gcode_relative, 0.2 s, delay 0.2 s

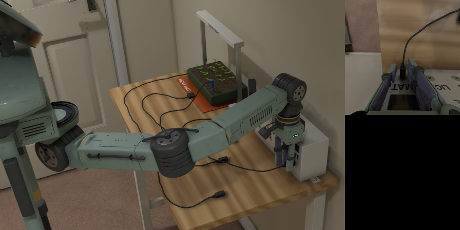R 825 -194 883, 0 0 -100, -1 100 0, 26. Camera 208 -1187 1811, 24 81 -54, 94 -34 -9

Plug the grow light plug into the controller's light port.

G91 G1 X-5.6 Y0.9 Z10.5 A0.0 B0.0 C0.0 S31.9
